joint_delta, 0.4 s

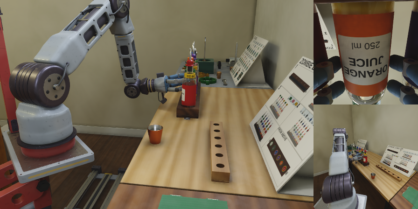R joints -26 51 115 -111 94 78, 918 35 125, 70 -69 16, 70 71 0, 57, tips 18 -36 147, 18 36 147, -18 36 146, -18 -36 146. Torso joints 328. Base. Camera 148 -830 400, 54 78 -31, 82 -57 -1

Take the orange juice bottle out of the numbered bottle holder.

R500500500500500500492t500503500i500496500m500495500r500505500 B500500500
